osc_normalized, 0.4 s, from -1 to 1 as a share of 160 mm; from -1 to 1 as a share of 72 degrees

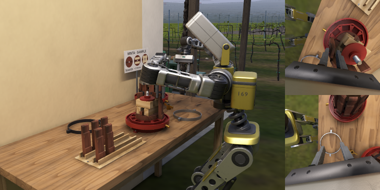R 300 -195 272, 1 32 -95, 100 0 1, 48. L 366 48 192, 0 0 -100, 100 5 0, 23. Base. Camera -100 1476 598, 36 -90 -26, -93 -37 -1

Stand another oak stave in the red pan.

[0.000, 0.000, 0.000, 0.000, 0.000, 0.000, 0.12, 0.120, 0.248, 0.206, -0.001, -0.001, 0.276, 0.58, 0.000, 0.000, 0.000]
